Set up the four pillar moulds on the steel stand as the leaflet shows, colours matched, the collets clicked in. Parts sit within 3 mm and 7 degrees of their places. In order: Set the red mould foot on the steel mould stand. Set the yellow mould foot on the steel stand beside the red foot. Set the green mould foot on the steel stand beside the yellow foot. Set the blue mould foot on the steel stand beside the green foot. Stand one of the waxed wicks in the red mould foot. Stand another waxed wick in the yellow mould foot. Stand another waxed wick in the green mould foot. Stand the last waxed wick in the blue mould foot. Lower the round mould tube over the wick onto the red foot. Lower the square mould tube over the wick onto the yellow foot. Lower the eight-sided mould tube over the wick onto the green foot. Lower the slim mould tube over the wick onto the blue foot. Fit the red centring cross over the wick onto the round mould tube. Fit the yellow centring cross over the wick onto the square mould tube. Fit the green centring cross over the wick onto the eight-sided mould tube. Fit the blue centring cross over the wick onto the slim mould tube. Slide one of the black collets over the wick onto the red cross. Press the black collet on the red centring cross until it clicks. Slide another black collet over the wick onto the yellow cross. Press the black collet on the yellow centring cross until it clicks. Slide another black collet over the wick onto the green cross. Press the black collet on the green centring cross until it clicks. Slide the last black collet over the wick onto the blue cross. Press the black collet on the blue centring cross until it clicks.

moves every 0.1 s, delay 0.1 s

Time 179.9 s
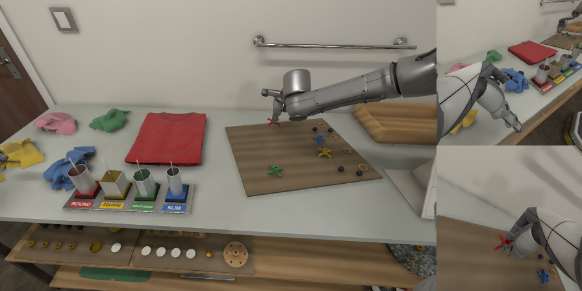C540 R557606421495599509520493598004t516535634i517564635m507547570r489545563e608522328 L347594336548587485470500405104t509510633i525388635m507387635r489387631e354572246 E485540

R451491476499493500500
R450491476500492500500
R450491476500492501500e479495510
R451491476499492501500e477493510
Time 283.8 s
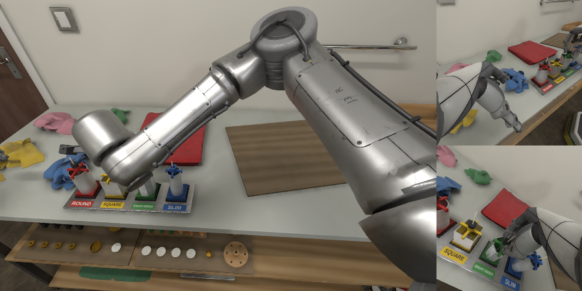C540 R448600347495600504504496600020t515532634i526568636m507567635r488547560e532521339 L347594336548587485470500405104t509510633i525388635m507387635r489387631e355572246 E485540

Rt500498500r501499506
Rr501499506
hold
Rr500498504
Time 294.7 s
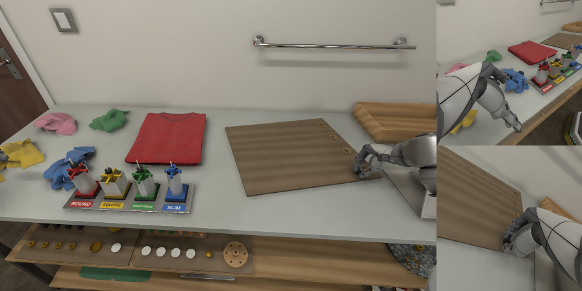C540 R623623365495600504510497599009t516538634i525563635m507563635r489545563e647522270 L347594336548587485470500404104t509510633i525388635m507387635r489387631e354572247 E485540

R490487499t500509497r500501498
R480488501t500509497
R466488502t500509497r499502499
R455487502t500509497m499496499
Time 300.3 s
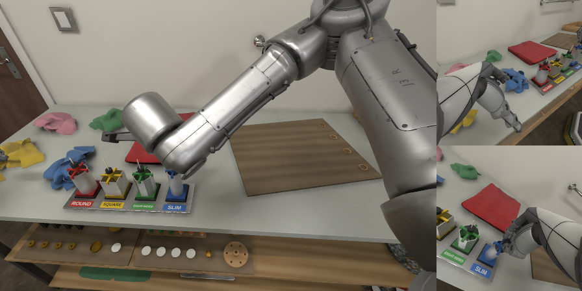C540 R471592345496600504504496600009t516538634i525563635m506563635r488547560e554512340 L347594336548587486470500405104t509510633i525388635m507387635r489387631e354572246 E485540

R501505499t496510497
R501505499t496510497
R501503499t496510497
R501501500t496510497
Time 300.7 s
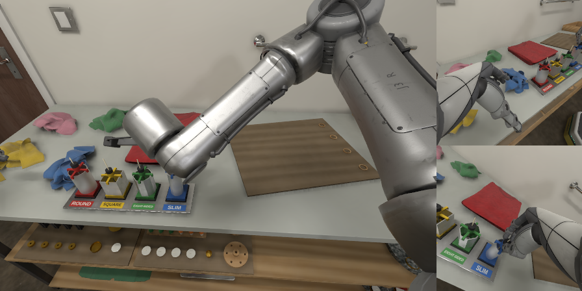C540 R471594345496600504504497600009t516538634i525563635m506563635r488547560e553514341 L347594336548587485470500405104t509510633i525388635m507387635r489387631e354572246 E485540

Rt496510497m500496499
Rt496510497
Rt496510497
Rt498505498i500498499m500498499
Rt500501500i500499500m500500499
Rt500499500i500501500m500501500
Rm500501500
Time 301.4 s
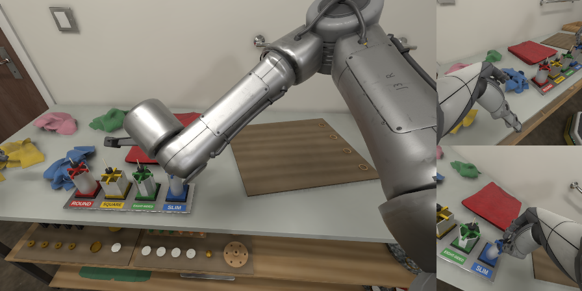C540 R471595345496600504504497600010t516537634i526563635m506563635r488547560e553514341 L347594336548587485470500405104t509510633i525388635m507387635r489387631e354572246 E485540

Rt500499500i500501500m500501500
Ri500502500m500502500
Rt499495500i500506500m500506500
Rt499493500i500508500m500508500r500498505
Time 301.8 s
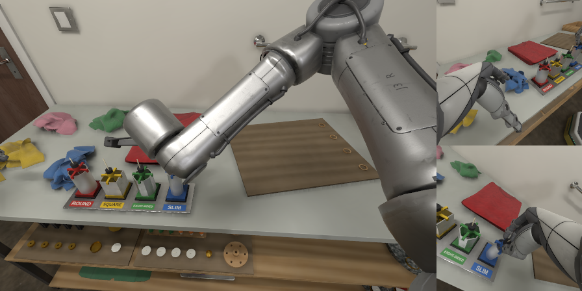C540 R471595345496600504504497600013t516535634i526564635m506565635r488547560e553514341 L347594336548587485470500405104t509510633i525388635m507387635r489387631e354572246 E485540

R502499499r500499505
Rr501499506
Rr501499506
hold
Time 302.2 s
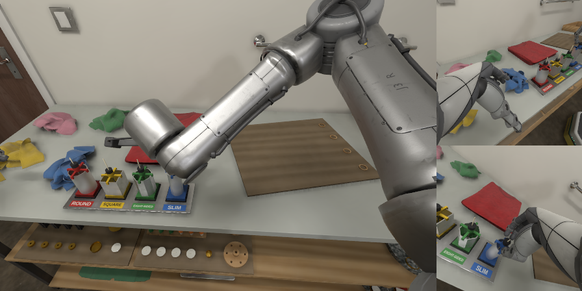C540 R471595345496600504504497600027t515529634i526572635m506572635r489546565e554514341 L347594336548587485470500405104t509510633i525388635m507387635r489387631e354572246 E485540

Rr500498504
Rr500499502
R501496499
R501491499
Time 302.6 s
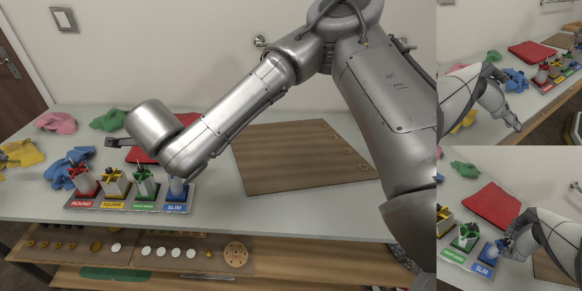C540 R471595345496600504504497600028t515528634i526572635m506572635r489543571e554514341 L347594336548587485470500405104t509510633i525388635m507387635r489387631e354572246 E485540

R501489498
R501491496500500501500
R501494493
R501497490
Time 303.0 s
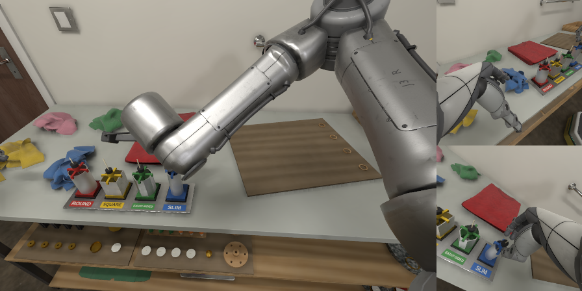C540 R471591345495600504504497600028t515528634i526572635m506572635r489543571e554512340 L347594336548587486470500405104t509510633i525388635m507387635r489387631e354572246 E485540

R501499489
R501499491
R501501494
R501503497
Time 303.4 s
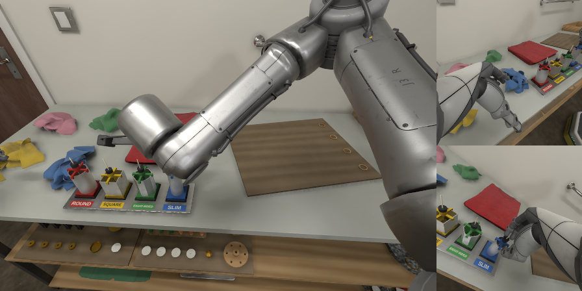C540 R471591341495600504504497600028t515528634i526572635m506572635r489543571e553512340 L347594336548587485470500405104t509510633i525388635m507387635r489387631e355572246 E485540

R502506498
R502509499e497505502
R502512498
R503516498
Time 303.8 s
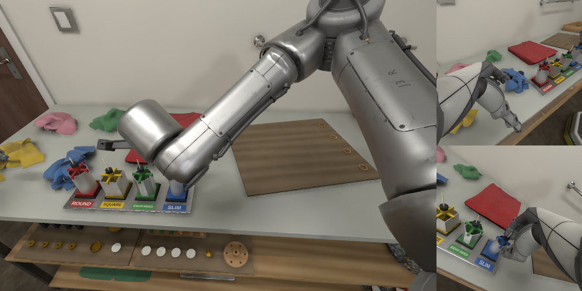C540 R471592341494600504504496600027t515528634i526572635m506572634r489543571e552512340 L347594336548587486470500405104t509510633i525388635m507387635r489387631e354572246 E485540

R503517498i500502501m501502502
R503517498
Rm501503503
Ri500503502
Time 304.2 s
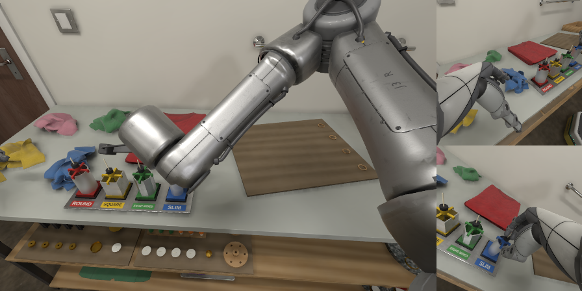C540 R471593341494600507505493600027t515528634i526571634m507571633r489543571e551514341 L347594337548587486470501405104t509510633i525388635m507387635r489387631e354572247 E485540

R503513498m501503504
R503507498m500504504
R502501499i499503502
R502495499
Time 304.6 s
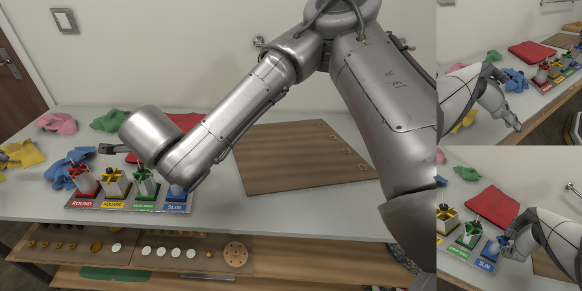C540 R471592341494600506504494600028t515528634i526572635m507572635r489543571e552513341 L347594337548587486470500404104t509510633i525388635m507387635r489387631e354572247 E485540

R502493499m500503503
Ri500499499
Rm500499499
Ri501498499m500498497
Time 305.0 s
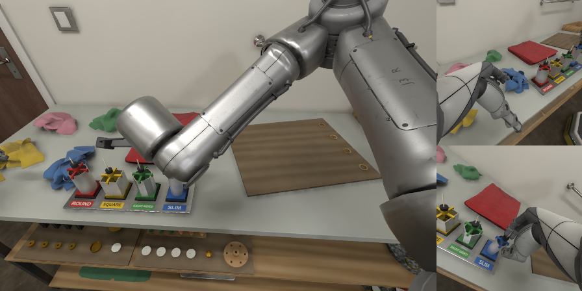C540 R472591340495600504504496600030t515528634i525574637m507575638r489543571e553511340 L347594336548587485470500405104t509510633i525388635m507387635r489387631e355572246 E485540

hold
R501496500t500498500i500502500m500502499
R502491500t499494500i500506500m500506500
R506487501t499491500i500510500m500509500
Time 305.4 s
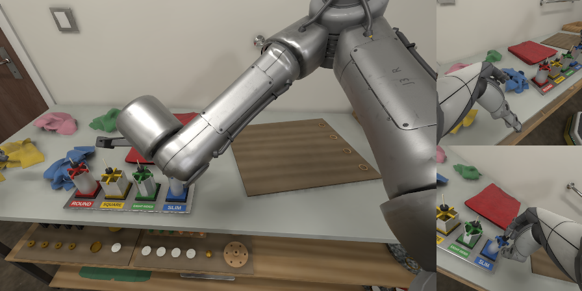C540 R472590340495600504504497600029t515528634i526573636m507574635r489543571e553511340 L347594336548587485470500404104t509510633i525388635m507387635r489387631e355572246 E485540

R513485504t498489500i500511500m500510500e515490496
R523483510t498489500i500511500m500511500e527489495
R533482515t498489500i500511500m500511500e540491494
R540481519e548494492
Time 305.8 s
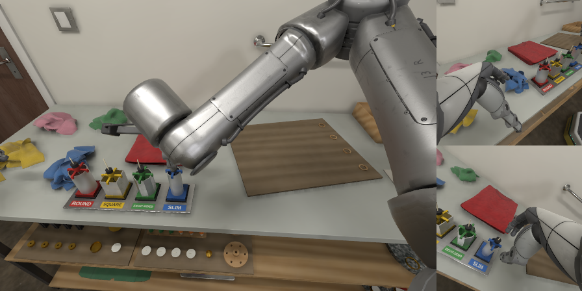C540 R477584342495600504504497600054t513516634i526586636m507586635r489543571e561507338 L347594336548587486470500404104t509510633i525388635m507387635r489387631e355572246 E485540

R543481521e551496489
R542482520e548497487
R538484518e543498486
R530488514e533499488
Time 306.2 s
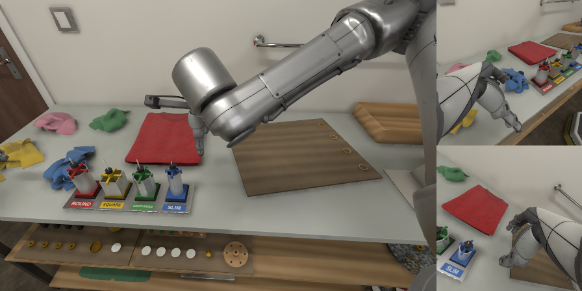C540 R494576351495600504504497600068t512509634i526593636m507593635r489543571e582504333 L347594336548587486470500405104t509510633i525388635m507387635r489387631e354572246 E485540

R521491509
R513494505
hold
hold
